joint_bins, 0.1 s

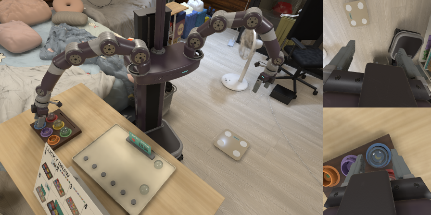R joints 103 67 24 50 28 16 -44, -39 -773 61, 4 -42 -90, -99 -11 0, 60. L joints 43 40 21 78 0 41 -43, 397 502 194, 0 0 -100, 0 -100 0, 94. Torso joints 806. Base. Camera 933 -576 1023, -58 37 -73, 48 87 7

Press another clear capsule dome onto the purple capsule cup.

127 117 129 136 125 129 131 163 128 128 128 128 128 128 128 255 128 128 128 128
